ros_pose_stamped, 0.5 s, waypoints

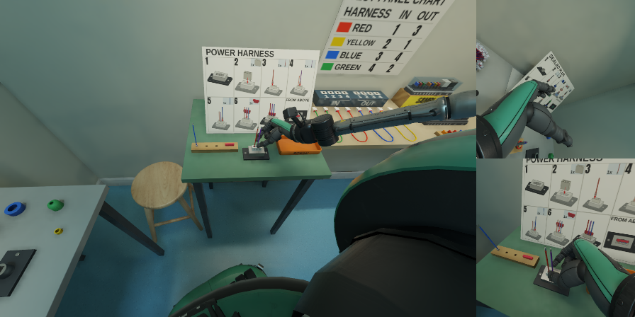R 448 -331 66, 26 54 -80, 91 -42 1, 4, tips 15 33 124, 16 60 125, 7 44 74, -9 40 66, -21 39 60. L 218 549 264, 90 -42 13, -44 -87 20, 96, tips 15 12 123, 21 -106 124, 4 -106 125, -13 -107 122, -28 -104 102. Base. Head -29 45. Camera 119 -39 501, 53 -34 -78, -48 -87 6
right_pose: {position: {x: 0.4475, y: -0.3312, z: 0.0662}, orientation: {x: -0.799, y: -0.513, z: -0.267, w: 0.166}}
right_gripper: {position: 0.0036}
right_thumb: {thumb_x: 0.0149, thumb_y: 0.0333, thumb_z: 0.1245}
right_index: {index_x: 0.0156, index_y: 0.0601, index_z: 0.1251}
right_middle: {middle_x: 0.0065, middle_y: 0.0437, middle_z: 0.0741}
right_ring: {ring_x: -0.0095, ring_y: 0.0404, ring_z: 0.0661}
right_little: {little_x: -0.0215, little_y: 0.0391, little_z: 0.0596}
left_pose: {position: {x: 0.2183, y: 0.5492, z: 0.2637}, orientation: {x: 0.655, y: -0.079, z: 0.713, w: 0.238}}
left_gripper: {position: 0.0960}
left_thumb: {thumb_x: 0.0151, thumb_y: 0.0120, thumb_z: 0.1231}
left_index: {index_x: 0.0211, index_y: -0.1056, index_z: 0.1242}
left_middle: {middle_x: 0.0040, middle_y: -0.1062, middle_z: 0.1253}
left_ring: {ring_x: -0.0126, ring_y: -0.1069, ring_z: 0.1215}
left_little: {little_x: -0.0281, little_y: -0.1044, little_z: 0.1022}
base: {forward: 0.0000, left: 0.0000, turn_left: 0.000}
head: {pan: -0.506, tilt: 0.792}

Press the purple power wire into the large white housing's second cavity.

right_pose: {position: {x: 0.4475, y: -0.3307, z: 0.0643}, orientation: {x: -0.798, y: -0.514, z: -0.268, w: 0.164}}
right_gripper: {position: 0.0000}
right_thumb: {thumb_x: 0.0149, thumb_y: 0.0383, thumb_z: 0.1244}
right_index: {index_x: 0.0156, index_y: 0.0561, index_z: 0.1251}
right_middle: {middle_x: 0.0065, middle_y: 0.0436, middle_z: 0.0736}
right_ring: {ring_x: -0.0095, ring_y: 0.0404, ring_z: 0.0662}
right_little: {little_x: -0.0213, little_y: 0.0391, little_z: 0.0597}
left_pose: {position: {x: 0.2182, y: 0.5492, z: 0.2637}, orientation: {x: 0.655, y: -0.079, z: 0.713, w: 0.238}}
